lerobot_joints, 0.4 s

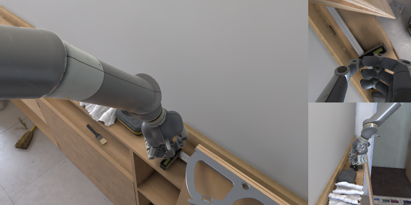R joints -65 39 26 104 -63 29 -116, 140 651 47, 13 39 -91, -48 -78 -40, 0, tips 0 6 174, 30 14 132, 0 15 132, -30 14 132. Torso joints 852. Camera 433 315 683, -54 45 -71, 64 77 0
{"j1.pos": -65.2, "j2.pos": 39.3, "j3.pos": 25.9, "j4.pos": 103.7, "j5.pos": -63.0, "j6.pos": 28.7, "j7.pos": -115.9, "grip.pos": 0, "thumb_x.pos": 0.0, "thumb_y.pos": 5.9, "thumb_z.pos": 174.1, "index_x.pos": 30.3, "index_y.pos": 14.3, "index_z.pos": 132.5, "middle_x.pos": 0.0, "middle_y.pos": 14.7, "middle_z.pos": 132.2, "ring_x.pos": -30.3, "ring_y.pos": 14.4, "ring_z.pos": 132.3, "t1.pos": 851.8}

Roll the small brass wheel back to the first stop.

{"j1.pos": -71.7, "j2.pos": 40.0, "j3.pos": 22.5, "j4.pos": 100.7, "j5.pos": -66.7, "j6.pos": 35.3, "j7.pos": -114.8, "grip.pos": 0, "thumb_x.pos": 0.0, "thumb_y.pos": 0.0, "thumb_z.pos": 176.0, "index_x.pos": 30.3, "index_y.pos": 13.8, "index_z.pos": 132.1, "middle_x.pos": 0.0, "middle_y.pos": 14.6, "middle_z.pos": 132.0, "ring_x.pos": -30.3, "ring_y.pos": 14.1, "ring_z.pos": 133.1, "t1.pos": 852.1}
